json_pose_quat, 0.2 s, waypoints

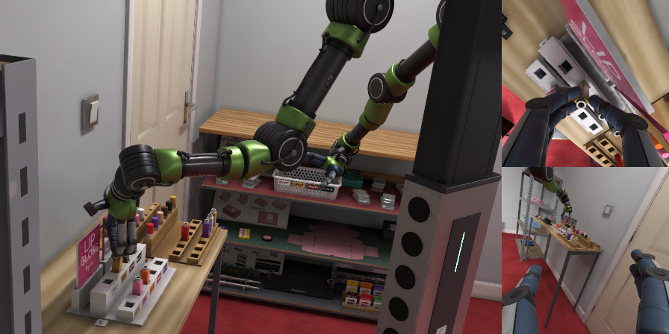R 469 -90 113, -3 100 1, 90 2 43, 126, tips 0 -75 146, 12 74 147, -12 74 147. L 219 749 110, 4 3 -100, 100 -1 4, 11, tips 0 13 144, 12 -13 146, -12 -15 146. Base. Camera -835 1248 705, 74 -60 -31, -61 -79 10
{"right": {"position": [0.469, -0.090, 0.113], "rotation": [0.391, -0.366, -0.599, -0.595], "gripper": 0.126, "thumb": [0.000, -0.075, 0.146], "index": [0.012, 0.074, 0.147], "middle": [-0.012, 0.074, 0.147]}, "left": {"position": [0.219, 0.749, 0.110], "rotation": [0.005, 0.709, 0.705, 0.024], "gripper": 0.011, "thumb": [0.000, 0.013, 0.144], "index": [0.012, -0.013, 0.146], "middle": [-0.012, -0.015, 0.146]}, "base": [0.000, 0.000, 0.000]}

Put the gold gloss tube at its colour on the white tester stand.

{"right": {"position": [0.469, -0.091, 0.113], "rotation": [0.391, -0.366, -0.599, -0.596]}, "left": {"position": [0.219, 0.749, 0.103], "gripper": 0.000, "thumb": [0.000, 0.000, 0.139], "index": [0.012, -0.002, 0.142], "middle": [-0.012, -0.004, 0.141]}}
